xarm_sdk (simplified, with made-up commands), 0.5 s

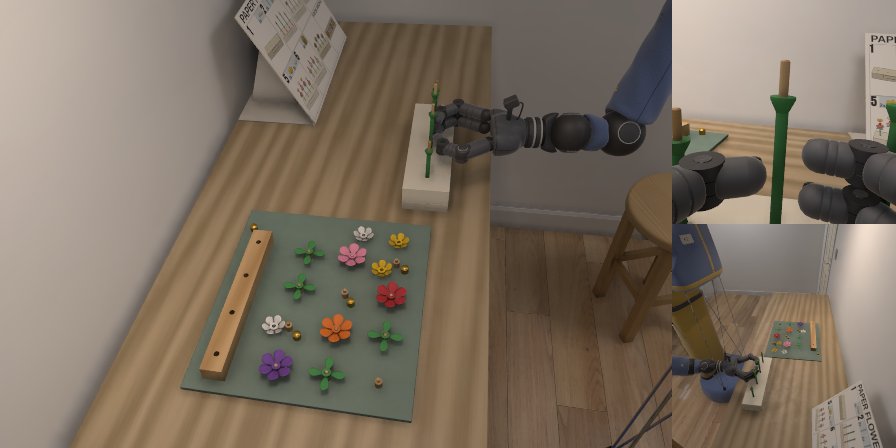R 653 -357 108, 95 31 0, 31 -95 0, 20, tips 0 -22 159, 15 20 160, -15 20 160. Base. Camera 427 575 817, 31 -63 -71, -92 -38 -6
arm.set_servo_cartesian([652.6, -356.9, 107.8, 93.7, -89.8, 104.1])
arm.set_gripper_position(112)
arm.move_thumb(0.0, -22.4, 158.6)
arm.move_index(15.2, 20.0, 159.8)
arm.move_middle(-15.2, 20.1, 160.1)
base.move(0.0, 0.0, 0.0)

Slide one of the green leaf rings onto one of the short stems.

arm.set_servo_cartesian([604.2, -372.3, 158.7, 101.9, -82.9, 100.1])
arm.move_thumb(0.0, -22.6, 158.6)
arm.move_index(15.2, 20.0, 159.7)
arm.move_middle(-15.2, 20.1, 160.0)
